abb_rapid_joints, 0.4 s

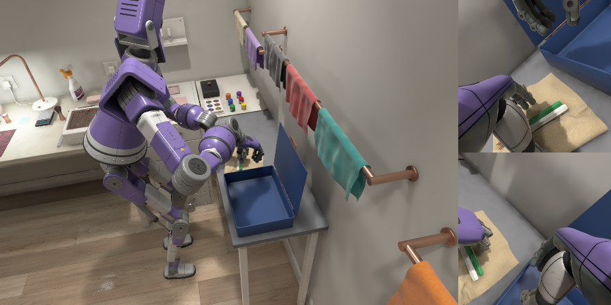R joints 65 57 -70 126 31 -67 56, 414 -153 854, -8 -2 -100, 96 27 -9, 40, tips 15 19 124, 21 74 125, 4 74 125, -12 75 122. L joints 26 11 -49 111 -13 -75 39, 374 -25 764, 0 0 -100, -98 21 0, 84, tips 15 3 124, 21 -96 125, 4 -96 125, -12 -97 122. Torso joints 459. Base. Camera 232 -1137 1757, 8 75 -65, 99 -16 -6
T_ROB_R: MoveAbsJ [64.6,57.3,-70.2,125.9,31.3,-66.7,55.6], vmax, fine, tool0;
T_ROB_R: g_MoveTo 40.1;
T_ROB_R: Set_thumb [14.9,19.2,124.2];
T_ROB_R: Set_index [20.7,74.2,125.4];
T_ROB_R: Set_middle [4.2,74.4,125.1];
T_ROB_R: Set_ring [-12.4,74.9,121.7];
T_ROB_L: MoveAbsJ [25.8,11.2,-48.6,110.5,-13.2,-74.7,39.1], vmax, fine, tool0;
T_ROB_L: g_MoveTo 84.2;
T_ROB_L: Set_thumb [14.7,2.9,124.3];
T_ROB_L: Set_index [21.3,-96.4,125.2];
T_ROB_L: Set_middle [3.7,-96.2,125.0];
T_ROB_L: Set_ring [-12.5,-96.9,122.1];
Set_torso [459.2];
Set_base [0.0,0.0,0.0];

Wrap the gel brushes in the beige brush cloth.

T_ROB_R: Set_thumb [15.0,19.1,124.2];
T_ROB_R: Set_middle [4.1,74.8,125.2];
T_ROB_R: Set_ring [-12.5,74.7,121.7];
T_ROB_L: MoveAbsJ [25.7,10.6,-49.8,107.6,-14.7,-72.7,41.2], vmax, fine, tool0;
T_ROB_L: Set_thumb [14.8,2.8,124.4];
T_ROB_L: Set_index [21.3,-96.6,125.1];
T_ROB_L: Set_middle [3.7,-96.4,125.0];
T_ROB_L: Set_ring [-12.5,-97.1,122.1];
Set_base [0.0,-0.1,0.0];
